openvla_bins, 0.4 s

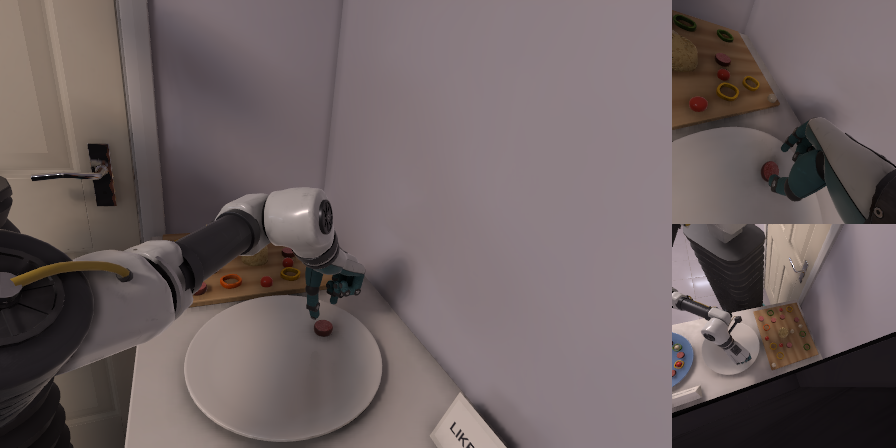R -19 138 633, -11 91 39, 57 -27 78, 24, tips 15 20 125, 15 74 126, 6 43 74, -10 40 66, -21 39 59. Base. Camera 432, 11 -91 -39

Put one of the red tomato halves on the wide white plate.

110 84 162 125 154 139 59 128 127 128 128 129 128 128 128 129 128 128 129 127 128 129 128 128 128
